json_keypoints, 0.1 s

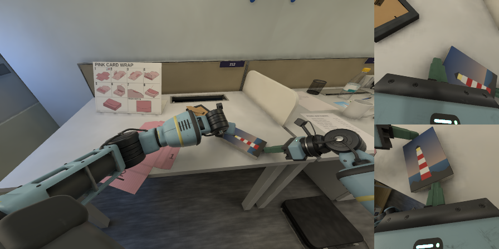R 694 -130 769, 22 68 -70, 87 -46 -17, 0. L 744 63 768, 69 -12 -71, -4 -99 13, 0. Base. Camera 235 36 1178, 72 33 -61, 41 -91 0
{"right": {"points": [667.5, -211.2, 853.7, 685.1, -125.2, 771.2, 702.5, -134.4, 767.8]}, "left": {"points": [660.7, 77.3, 853.3, 743.5, 53.2, 769.2, 744.2, 73.0, 766.6]}, "base": [0.0, 0.0, 0.000]}

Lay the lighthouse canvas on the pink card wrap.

{"right": {"points": [661.8, -208.9, 853.8, 686.1, -123.3, 772.7, 701.8, -134.8, 767.7]}, "left": {"points": [647.7, 82.1, 853.2, 729.2, 51.8, 769.9, 729.9, 71.4, 765.9]}, "base": [0.0, 0.2, 0.000]}
